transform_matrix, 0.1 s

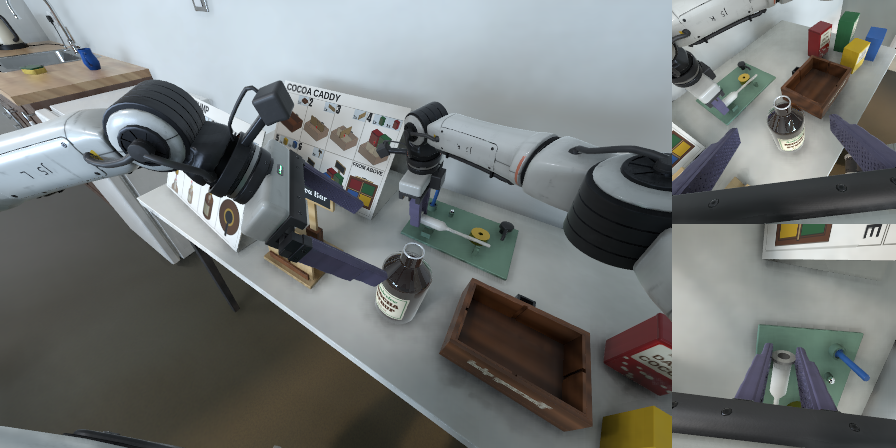R 653 -116 54, 15 -18 -97, 89 -41 21, 32. L 396 18 228, 23 -72 -66, -95 -30 0, 128. Camera 151 14 490, 70 12 -70, 17 -99 0
right matrix: 0.442 0.885 0.146 0.653 0.891 -0.415 -0.182 -0.116 -0.100 0.211 -0.972 0.054; gripper: 0.032
left matrix: 0.199 -0.953 0.228 0.396 -0.625 -0.302 -0.719 0.018 0.755 0.001 -0.656 0.228; gripper: 0.128

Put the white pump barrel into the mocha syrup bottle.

right matrix: 0.434 0.888 0.150 0.649 0.898 -0.414 -0.146 -0.114 -0.067 0.198 -0.978 0.081; gripper: 0.000
left matrix: 0.199 -0.953 0.228 0.396 -0.626 -0.302 -0.719 0.018 0.754 0.001 -0.656 0.228
